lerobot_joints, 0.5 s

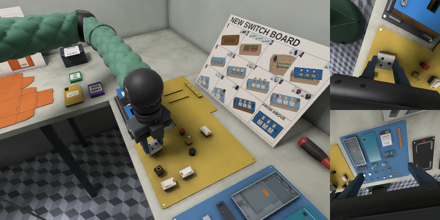R joints 93 60 -83 114 -85 98 -126, 703 -315 233, 0 0 -100, 0 -100 0, 110. L joints 76 44 -89 131 -103 90 8, 550 94 40, 0 0 -100, 98 19 0, 39. Torso joints 612. Base. Camera 459 -242 489, 28 69 -67, 90 -42 -6
{"right_j1.pos": 92.7, "right_j2.pos": 59.9, "right_j3.pos": -83.1, "right_j4.pos": 113.5, "right_j5.pos": -85.3, "right_j6.pos": 97.7, "right_j7.pos": -125.9, "right_grip.pos": 100, "left_j1.pos": 76.3, "left_j2.pos": 43.9, "left_j3.pos": -88.6, "left_j4.pos": 130.5, "left_j5.pos": -103.4, "left_j6.pos": 90.2, "left_j7.pos": 7.7, "left_grip.pos": 35, "t1.pos": 611.8, "forward.pos": 0.0, "left.pos": 0.0, "turn_left.pos": 0.0}

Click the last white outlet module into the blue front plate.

{"right_j1.pos": 92.8, "right_j2.pos": 59.9, "right_j3.pos": -83.1, "right_j4.pos": 113.6, "right_j5.pos": -85.3, "right_j6.pos": 97.8, "right_j7.pos": -125.9, "right_grip.pos": 100, "left_j1.pos": 80.6, "left_j2.pos": 53.7, "left_j3.pos": -85.1, "left_j4.pos": 133.9, "left_j5.pos": -96.6, "left_j6.pos": 91.8, "left_j7.pos": -4.1, "left_grip.pos": 0, "t1.pos": 611.2, "forward.pos": 0.0, "left.pos": 0.0, "turn_left.pos": 0.0}
